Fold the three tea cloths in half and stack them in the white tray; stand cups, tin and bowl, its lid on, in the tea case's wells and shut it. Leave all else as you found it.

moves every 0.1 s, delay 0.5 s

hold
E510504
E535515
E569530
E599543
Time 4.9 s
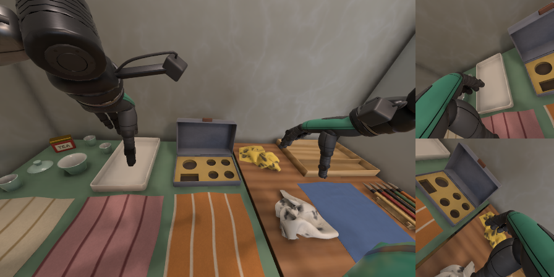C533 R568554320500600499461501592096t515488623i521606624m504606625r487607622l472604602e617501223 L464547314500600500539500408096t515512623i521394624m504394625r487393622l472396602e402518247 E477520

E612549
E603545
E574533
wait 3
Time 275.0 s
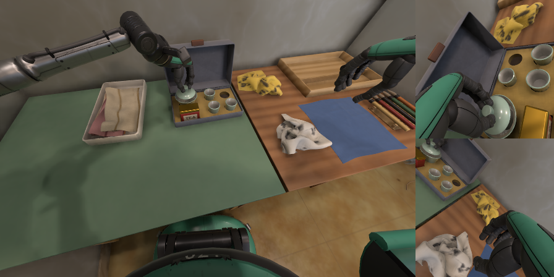C557 R589554320500600500456500590030t515524624i521569626m504570625r487570621l472572609e631528224 L484580358501600501448502414013t516470624i524443626m506441625r490457556l478458551e406535281 E496544

L499508500
L500506500
L500504500
L500503499
L500502500
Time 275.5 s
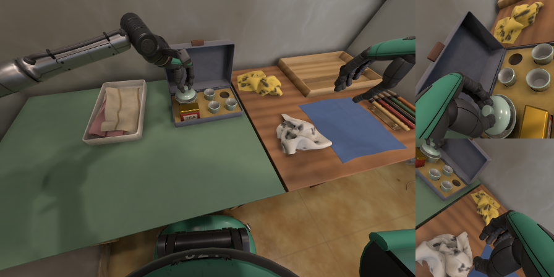C557 R589554320500600500456500590030t515524624i521569626m504570625r487570621l472572609e631528224 L484581358501600502448502414013t516470624i524443626m506441625r490457556l478458551e405535281 E496544

L500501500
hold
hold
hold
L500501499
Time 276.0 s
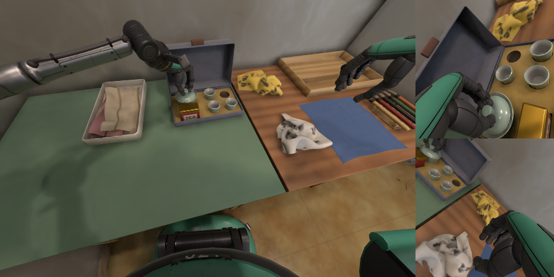C557 R589554320500600500456500590030t515524624i521569626m504570625r487570621l472572609e631528224 L484584358501600502448502414013t516470624i524443626m506441625r490457556l478458551e405535281 E496544

hold
L500502500
L500502500t500489497m499507497
hold
hold
L499501500t500494499i500502499m500504499
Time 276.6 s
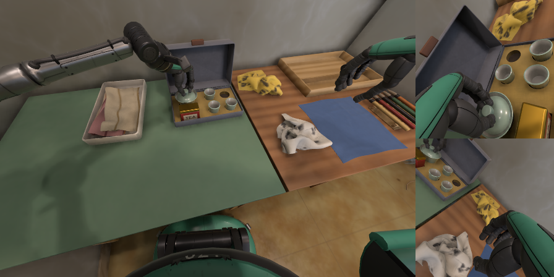C557 R589554320500600500456500590030t515524624i521569626m504570625r487570621l472572609e631528224 L484584358501600502448502414013t516470624i524443626m506441625r490457556l478458551e405536281 E496544

L499500500t501500500i501500500m501500500
Lt500501500i500499500m501499500
L500500500t500502500i499498500m500498500
Lt500502500i499497500m500498500
Lt500503500i500497500m500497500
Lt500507500i500488500m500491500r500501502l500501503
Lt500510500i500486500m500488500r500502506
Lt500507500l501502506
Lt500503500r500501503
Lm500498500r500500502l500500503
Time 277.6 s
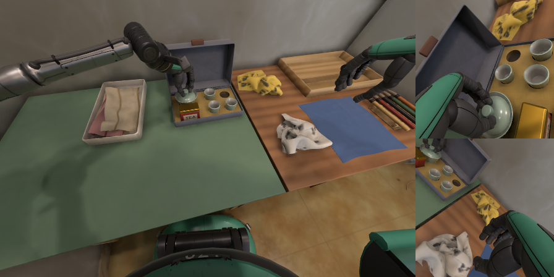C557 R589554320500600500456500590030t515524624i521569626m504570625r487570621l472572609e631528224 L484584358501600501448502414019t516473625i523439626m506438625r490457556l478458551e405536281 E496544

L500496499r500500502l500500502
L500491499l500500502
L500485499r500500502
L500481499r500500502
L501479499500497500500r500500502l501500501
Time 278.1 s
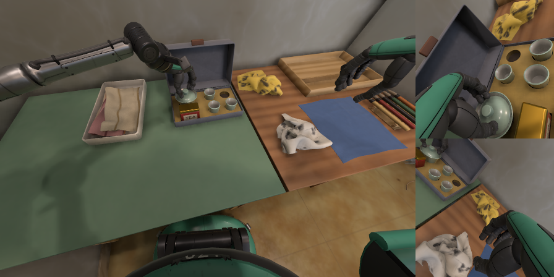C557 R589554320500600500456500590030t515524624i521569626m504570625r487570621l472572609e631528224 L484584358501600501448502414040t515481625i524426626m506426625r490460562l479460557e406536281 E496544

L502478499500494500500
L503481499500494500500
L502489500500496500500
hold
hold
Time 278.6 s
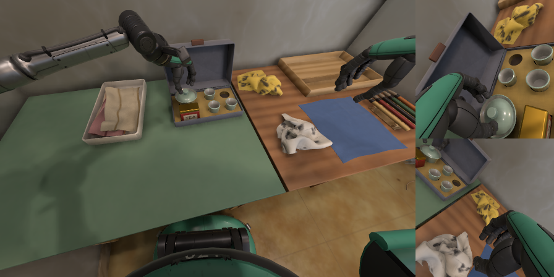C557 R589554320500600500456500590030t515524624i521569626m504570625r487570621l472572609e631528224 L484577358501600502450502414040t515481625i524426626m506426626r490460565l479461559e405533281 E496544

hold
L503489499500496500500t500494500i500506500m500505500
L507479499500492500500
L509472501500490500500i500506500m500505500e511484507
L508473503500489500500t499495500i500504500m500505500e512483507
L508472505499488498500t500496499i500503499m500502499
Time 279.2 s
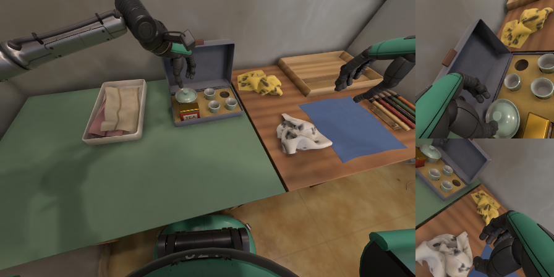C557 R589554320500600500456500590030t515524624i521569626m504570625r487570621l472572609e631528224 L484572357501600502455502411040t515481625i524426626m506426626r490459566l479461559e406531282 E496544

L507472507499486496500t500499500i500502500m500502500
L508472511499486496500t500498499i500502499m500502499
L508473513499486496500t500494499i500504499m500504499r500500498l500500499
L508478515499487496500t500499500i500501500m500501500r500501500l500501500
L507482516499487495500t500497499i500501500m500501500r500500499l500500499
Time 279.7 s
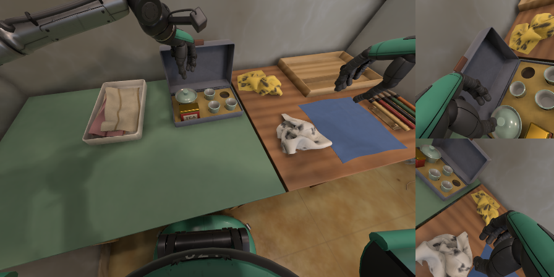C557 R589554320500600500456500590030t515524624i521569626m504570625r487570621l472572609e631528224 L488562358501600502469502405026t515474625i524433626m506432626r490459566l479461559e411525285 E496544

L506487520498487495500t500503501i500498501m500498501r500500501l500500501
L505490523497488495500
L504492527497489495500
L503494528498489495500i500499500
L502496527498490496500
